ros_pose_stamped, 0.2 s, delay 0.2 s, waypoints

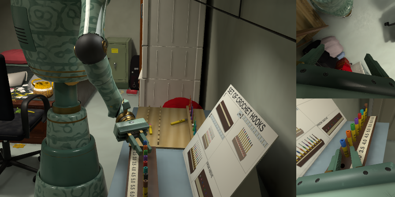R 4 -560 72, -13 -91 -39, -99 14 0, 25. L 300 211 83, 0 0 -100, 0 100 0, 110. Base. Camera -597 -1326 566, 59 74 -31, 78 -62 2
right_pose: {position: {x: 0.0042, y: -0.5602, z: 0.0719}, orientation: {x: 0.549, y: -0.627, z: 0.362, w: 0.418}}
right_gripper: {position: 0.0245}
left_pose: {position: {x: 0.2999, y: 0.2105, z: 0.0830}, orientation: {x: 0.000, y: -1.000, z: 0.000, w: 0.001}}
left_gripper: {position: 0.1100}
base: {forward: 0.0000, left: 0.0000, turn_left: 0.000}

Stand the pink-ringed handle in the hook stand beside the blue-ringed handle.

right_pose: {position: {x: 0.0051, y: -0.5569, z: 0.0736}, orientation: {x: 0.548, y: -0.631, z: 0.359, w: 0.415}}
right_gripper: {position: 0.0244}
left_pose: {position: {x: 0.3000, y: 0.2105, z: 0.0830}, orientation: {x: 0.000, y: -1.000, z: 0.000, w: 0.001}}
base: {forward: 0.0002, left: -0.0004, turn_left: 0.001}
